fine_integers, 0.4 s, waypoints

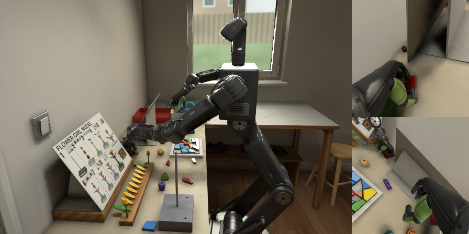R 396 -299 966, 1 0 -100, 95 32 1, 21, tips 16 21 107, 17 72 108, 6 43 74, -10 40 66, -22 39 60. L 609 3 771, -10 -16 -98, -87 50 0, 19, tips 17 -23 106, 17 -70 108, 7 -44 68, -10 -40 61, -20 -39 55. Base. Camera 33 1257 1438, 22 -92 -31, -97 -23 -2
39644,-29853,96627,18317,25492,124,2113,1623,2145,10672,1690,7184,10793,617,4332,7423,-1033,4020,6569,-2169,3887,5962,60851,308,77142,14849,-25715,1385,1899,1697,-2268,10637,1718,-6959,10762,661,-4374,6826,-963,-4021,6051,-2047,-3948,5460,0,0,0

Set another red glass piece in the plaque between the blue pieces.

39627,-29838,96639,18317,25489,114,2159,1670,2140,10712,1652,7176,10789,619,4322,7358,-1036,4019,6550,-2104,3892,5907,60805,251,78024,14848,-25715,1388,434,1699,-2583,10545,1776,-6467,10629,662,-4376,6428,-961,-4119,5708,-2086,-4020,5159,-9,-24,-2
